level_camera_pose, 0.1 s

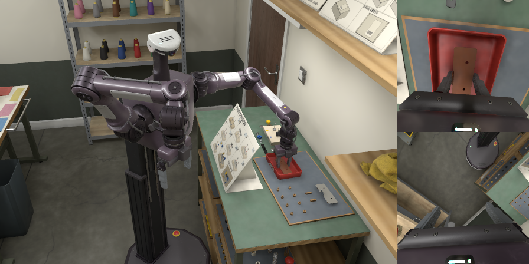R -77 741 890, 0 100 0, 57 0 82, 110. L 440 1209 1526, 0 100 -1, 98 1 21, 47. Base. Camera 1238, -1 55 84, 100 1 0
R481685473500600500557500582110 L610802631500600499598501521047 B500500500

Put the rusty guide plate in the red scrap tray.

L610803631500600500598500521058
